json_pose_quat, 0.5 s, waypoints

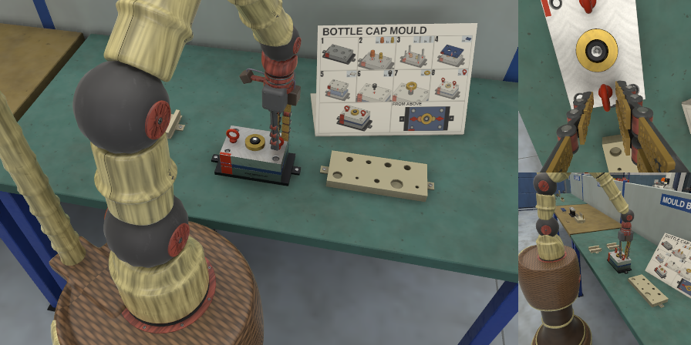R 506 79 978, 0 0 -100, 97 26 0, 29. Base. Camera -202 -402 1807, 53 40 -75, 59 -81 -2
{"arm": {"position": [0.506, 0.079, 0.978], "rotation": [0.002, -0.609, -0.793, 0.001], "gripper": 0.029}, "base": [0.000, 0.000, 0.000]}

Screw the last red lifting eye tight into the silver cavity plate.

{"arm": {"position": [0.506, 0.079, 0.997], "rotation": [0.001, -0.611, -0.792, 0.002], "gripper": 0.030}}
